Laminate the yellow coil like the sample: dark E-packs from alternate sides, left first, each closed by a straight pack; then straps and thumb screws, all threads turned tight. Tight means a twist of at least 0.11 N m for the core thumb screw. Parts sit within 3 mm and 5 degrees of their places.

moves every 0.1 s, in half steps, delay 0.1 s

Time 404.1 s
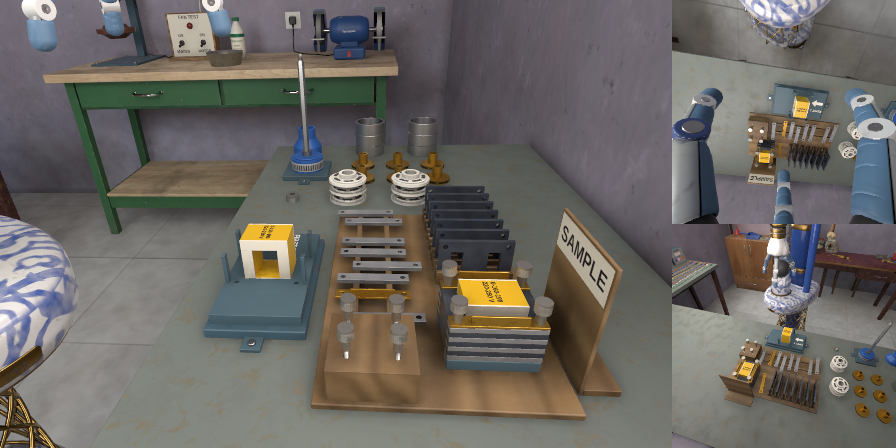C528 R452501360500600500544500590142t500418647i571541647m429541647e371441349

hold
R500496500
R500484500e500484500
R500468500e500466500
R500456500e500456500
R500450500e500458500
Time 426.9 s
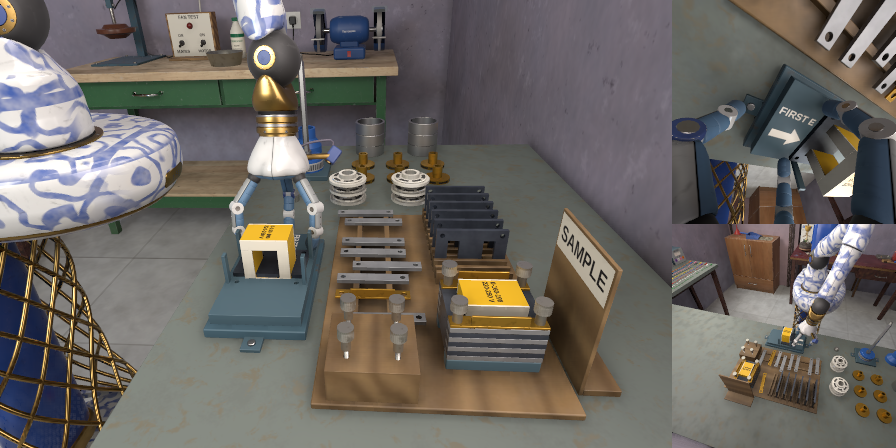C528 R475577398498597477492477403096t500444647i549528646m451528647e448442432

hold
hold
hold
R498488503502488501500t500497500i503501500m497502500
R497472508504470500500t500492500i507504500m493504500
R498452511509448501500t500488500i511506500m489506500
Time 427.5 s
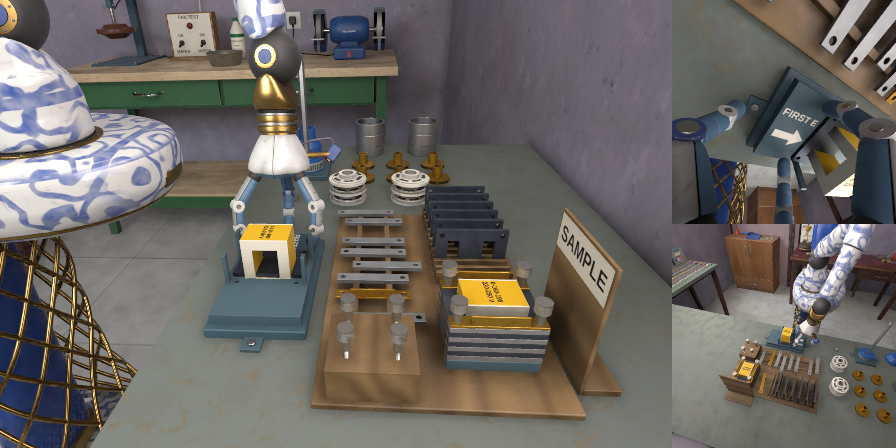C528 R475575399499598478499478402099t500442647i550529646m450529647e446439431

R500436512513428501500
R501426510512418503500i505503500m495503500
R503420507513414506500
R505420503511414509500
R509422501510412511500
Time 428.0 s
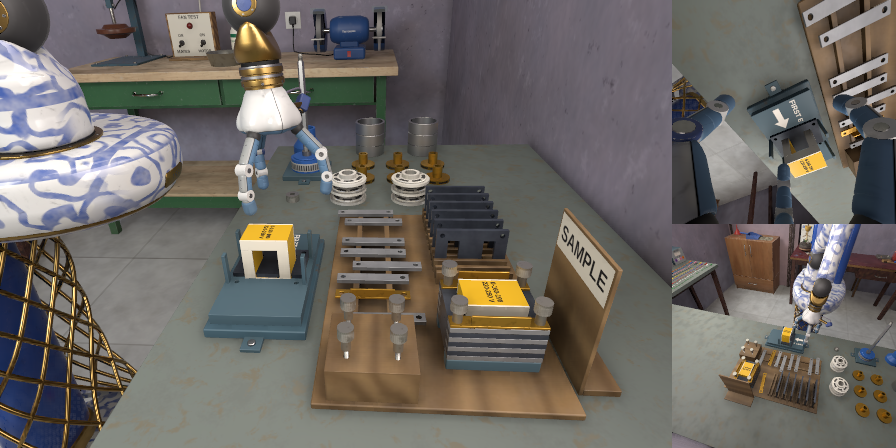C528 R476559402507599490558488420121t500432647i559534647m441534647e432425416

R517430503509412512500
R525438506506412513500
R539458513505412515500
R553480521502412515500
R558504524500412514500
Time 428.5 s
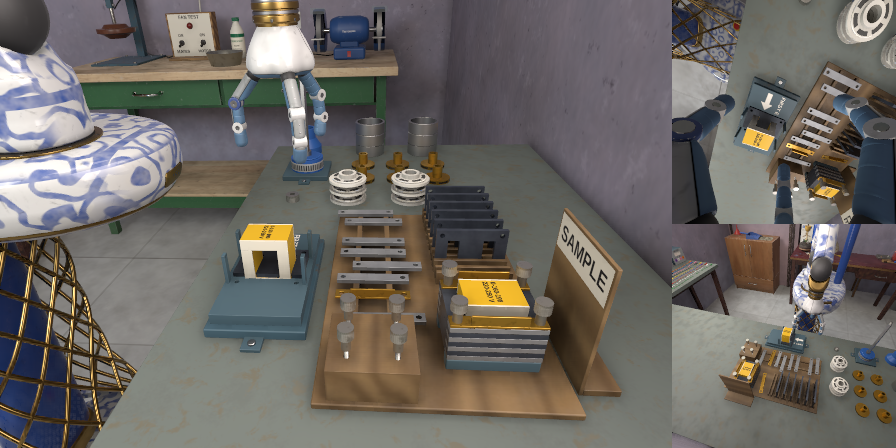C528 R481541404499600500600501490121t500431647i559534647m441534647e424420406

R555524522497412512500
R550544517495410511500
R548558513494412510500
R548566513490414508500
R547568515490412505500
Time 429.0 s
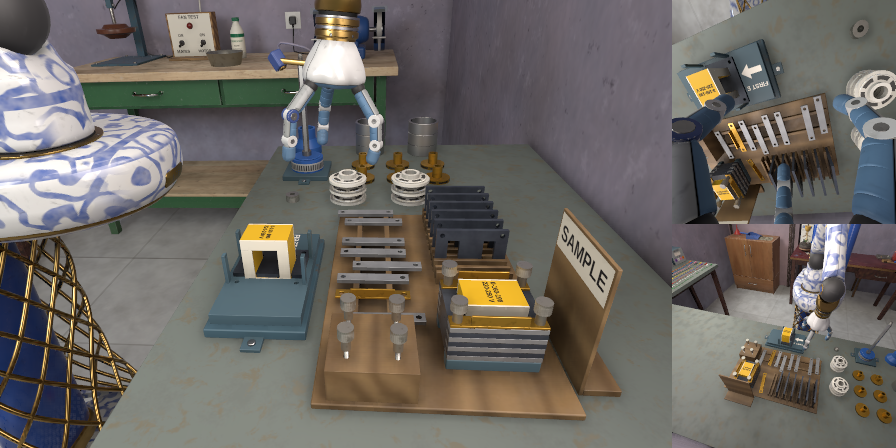C528 R497551408489599488566516574121t500431647i559534647m441534647e447435407

R545566519489418503500
R538560519490428501500
R527544514493452500500
R515528510497472498500
R505514503498488496500
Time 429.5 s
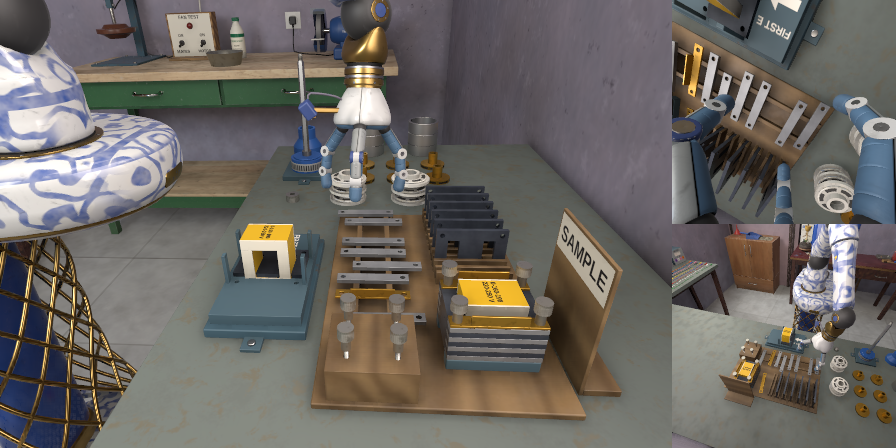C528 R507566412496597475509525596121t500431647i559534647m441534647e457446412

R500504500
R500500500500500500500
hold
hold
R500512500
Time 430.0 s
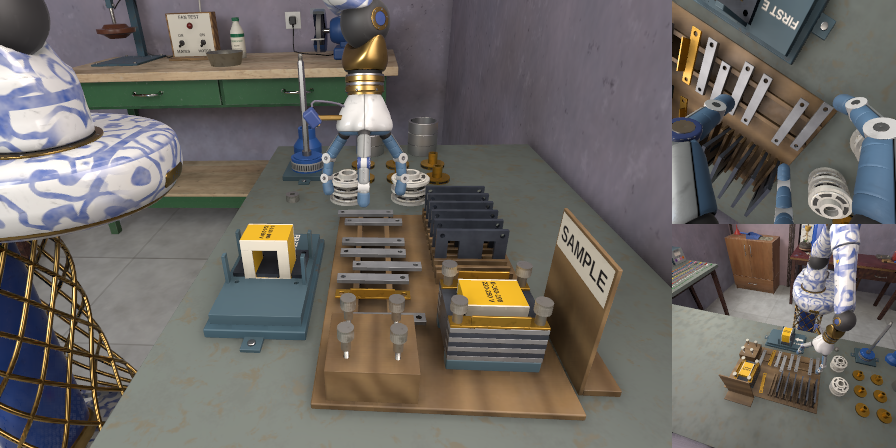C528 R508567413498597474506526596121t500431647i559534647m441534647e457446413

R502526501
R502538501
R502544501
R502536501499500497500
R502524501t500504500i497499500m502499500
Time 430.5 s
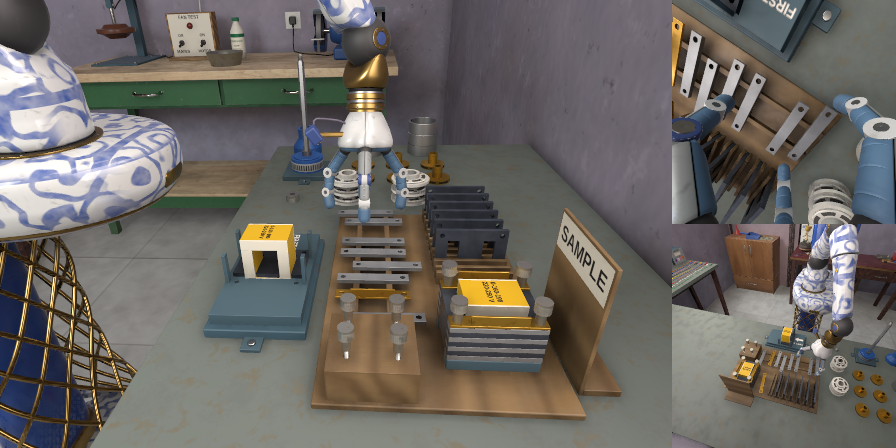C528 R508576413498597474506526596121t500431647i559534647m441534647e461452415

R500510500t500510500i493496500m507496500
Rt500508500i498499500m502499500
R500500500497500501500t500503501i495497501m505497501
Rt500504501i491495501m508495501
Rt500506501i488493501m512493501
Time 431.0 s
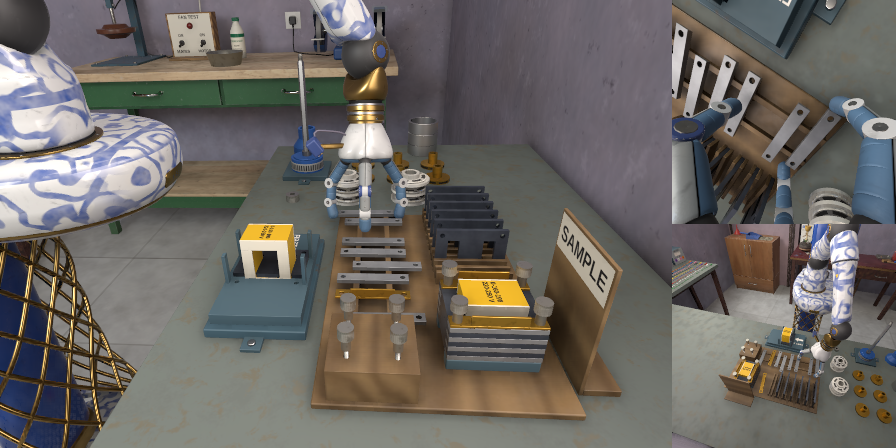C528 R508578413499596473506527596109t500439647i555532647m445532647e462453416

Rt500507500
Rt500505499i489495500m512496500
R500498500m511497500
Rt500501500
hold
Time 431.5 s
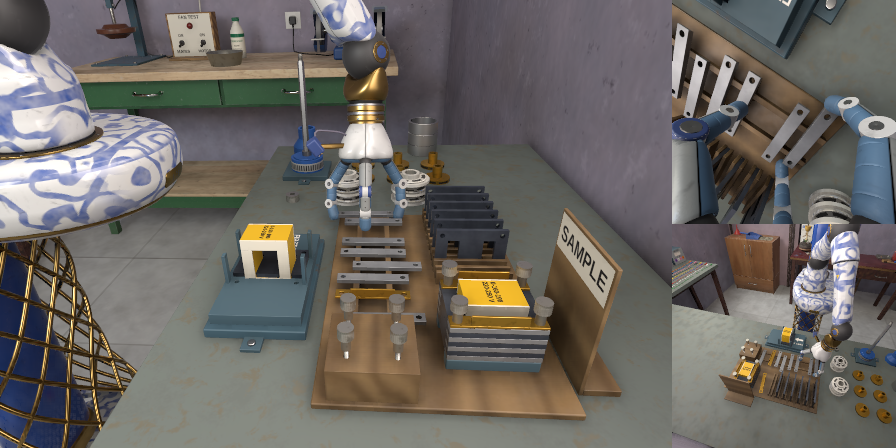C528 R508578413499596473506527596099t500447647i554527647m446527647e462453416

hold
R500496500
R500490500
R500474500
R498458499
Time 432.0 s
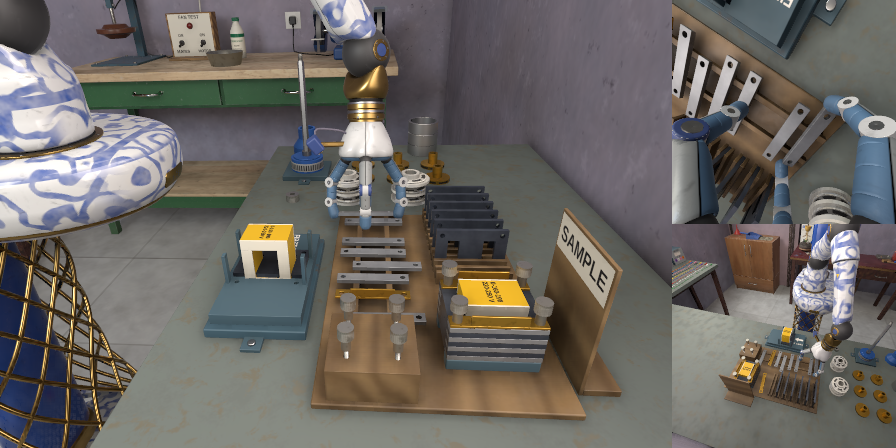C528 R509577413499596473506527596099t500447647i554526647m446527647e461453415

R498440496
R495428492503500499500
R487430480504500500500
R477442465507498500500
R466464441512498500500
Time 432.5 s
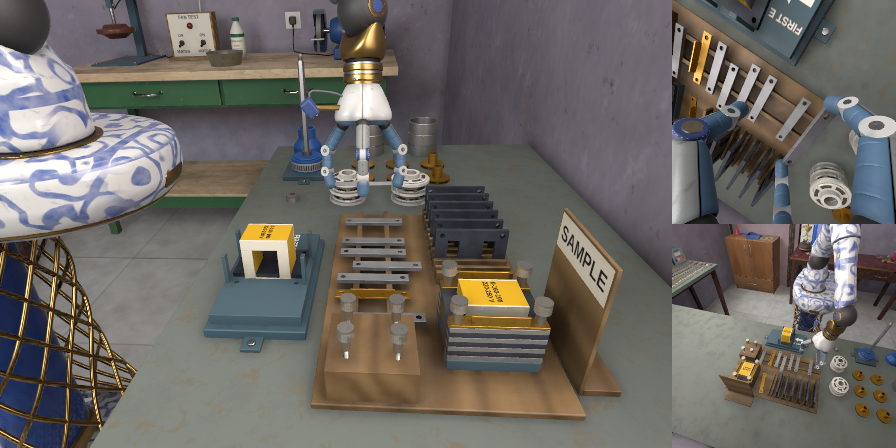C528 R507561411499597474506526596099t500447647i554526647m446527647e453442411

R457486426514500500500
R451496415516500501500
R446500412518498502500
R446502410517498499500
R446504410517498499500
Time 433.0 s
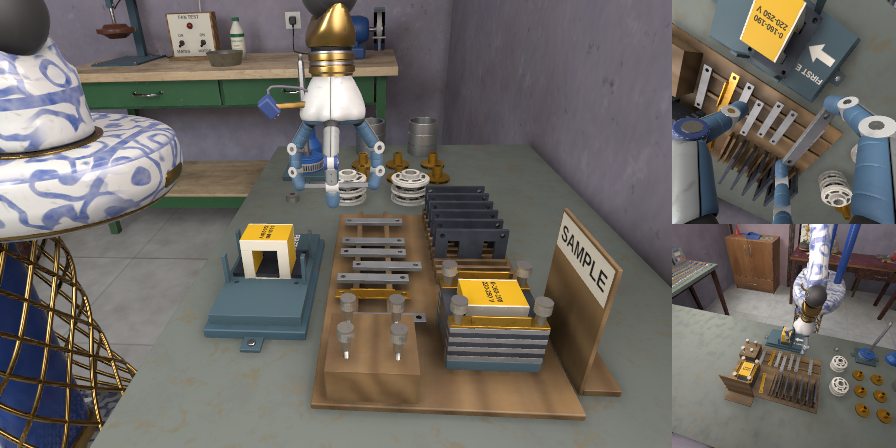C528 R495557391500599488505512599099t500447647i554526647m446527647e443432394

R446504412516498501500
R447504411516498501500
R449504412517498499500
R450508417517498499500
R457524429514498500500
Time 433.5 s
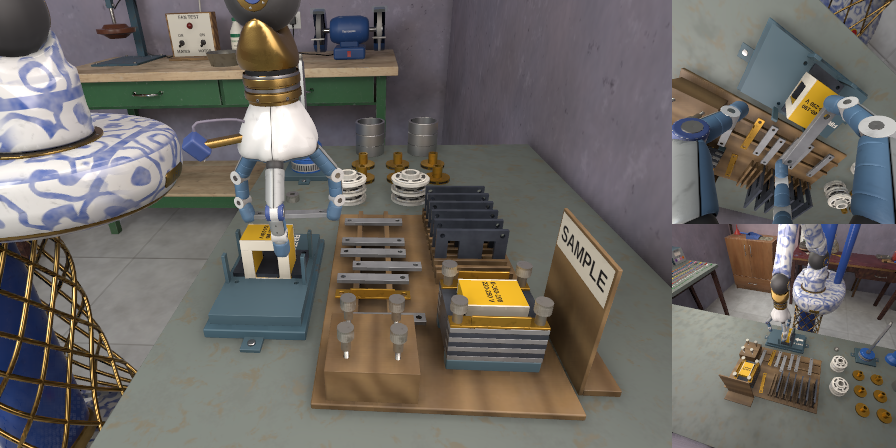C528 R478558365501600506503494600099t500447647i554526647m446527647e428431369

R468540445511500502500
R479552466506500501500
R490554482504500500500
R495544492
R499530497
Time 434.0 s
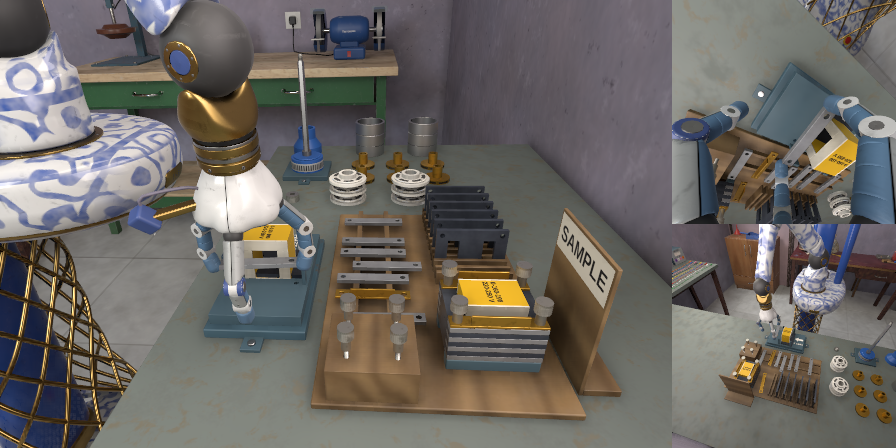C528 R472571354500599514502486599099t500447647i554526647m446527647e429441356

R500514500
R499504502
hold
hold
hold
